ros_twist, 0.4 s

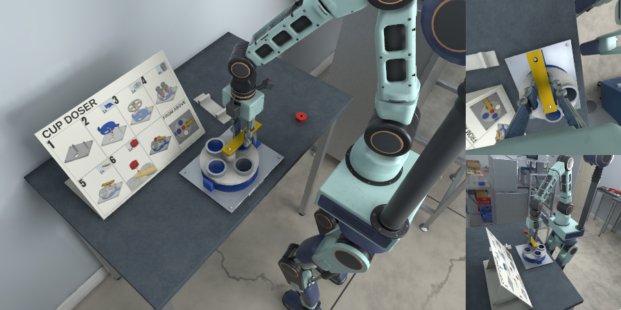R 373 135 109, 0 0 -100, -100 2 0, 28. Base. Camera -51 682 959, 38 -45 -81, -77 -64 0

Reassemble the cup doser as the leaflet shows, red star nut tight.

twist: {linear: {x: 0.001, y: 0.001, z: -0.005}, angular: {x: 0.00, y: 0.00, z: 0.00}}
gripper: {position: 0.044}
cmd_vel: {linear: {x: 0.000, y: 0.000}, angular: {z: 0.000}}
